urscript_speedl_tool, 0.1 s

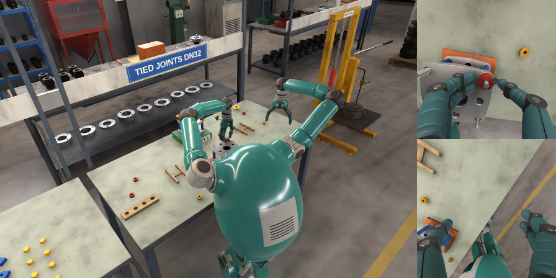R 380 890 1451, 0 100 0, 96 -1 -28, 121, tips 0 -70 145, 12 68 146, -12 68 147. L 68 982 1420, 1 100 0, 68 -1 74, 38, tips 0 28 146, 12 -28 147, -12 -27 147. Base. Camera 1111, -3 57 82, 100 5 0

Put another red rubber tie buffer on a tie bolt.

speedl(in_tool([0.000, 0.000, 0.000, 0.00, 0.00, 0.00]), a=5) # right
rq_move(12) # right
set_thumb([0.000, 0.000, 0.000]) # right
set_index([0.000, 0.000, 0.000]) # right
set_middle([0.000, 0.000, 0.000]) # right
speedl(in_tool([0.051, -0.104, -0.108, 0.00, 0.00, -0.22]), a=5) # left
rq_move(174) # left
set_thumb([0.000, 0.010, -0.001]) # left
set_index([0.000, 0.000, 0.000]) # left
set_middle([0.000, 0.000, 0.000]) # left
set_base([0.000, 0.000, 0.00])
